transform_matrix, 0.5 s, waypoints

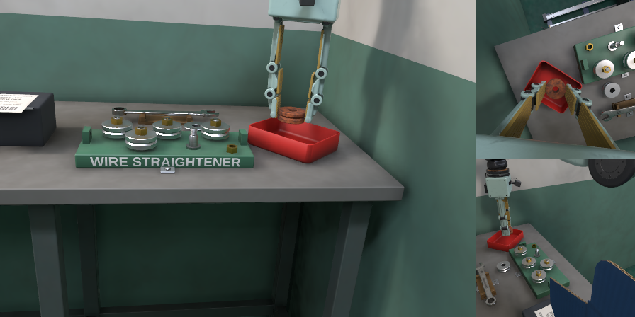R 1040 487 88, 0 0 -100, -91 41 0, 53. Camera 789 -317 307, 17 91 -37, 99 -16 7
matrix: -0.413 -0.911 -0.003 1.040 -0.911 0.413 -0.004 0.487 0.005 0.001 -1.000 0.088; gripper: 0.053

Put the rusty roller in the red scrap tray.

matrix: -0.501 -0.865 -0.001 1.041 -0.865 0.501 0.005 0.484 -0.004 0.003 -1.000 0.038; gripper: 0.045
